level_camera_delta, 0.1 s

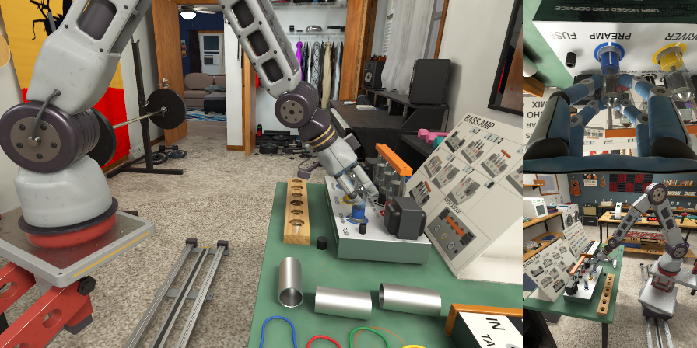R 232 271 625, 63 77 -1, 5 -2 100, 21, tips 18 -17 146, 18 20 147, -18 4 142, -18 -6 142. Camera 391, 0 34 94, 100 -1 0

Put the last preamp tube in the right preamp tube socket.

R501509501500500500485t500531483i500454472m500470479r500530479
